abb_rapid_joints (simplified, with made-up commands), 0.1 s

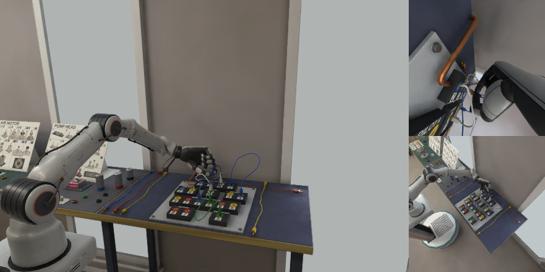R joints 8 60 61 122 -78 -121, 746 -360 927, -48 -80 -37, 87 -49 -7, 0, tips 24 51 155, 26 78 158, 9 64 88, -14 62 79, -32 60 72. Torso joints 500. Base. Camera -541 -717 1477, 92 28 -26, 29 -96 -2
MoveAbsJ [8.0,59.7,61.4,121.6,-78.4,-121.3], v10, fine, tool0;
g_MoveTo 0.0;
Set_thumb [24.5,51.2,155.1];
Set_index [26.0,77.6,157.6];
Set_middle [9.4,64.3,88.5];
Set_ring [-14.4,61.8,79.1];
Set_little [-31.6,59.5,71.9];
Set_torso [500.0];
Set_base [0.0,0.0,0.0];

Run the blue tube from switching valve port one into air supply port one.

MoveAbsJ [7.9,61.1,60.8,120.9,-78.5,-121.6], v80, fine, tool0;
Set_thumb [25.2,59.6,151.4];
Set_index [27.7,68.8,153.1];
Set_middle [9.4,64.4,88.7];
Set_ring [-14.4,62.0,78.5];
Set_little [-30.9,59.5,72.1];
Set_base [0.2,-0.2,0.0];
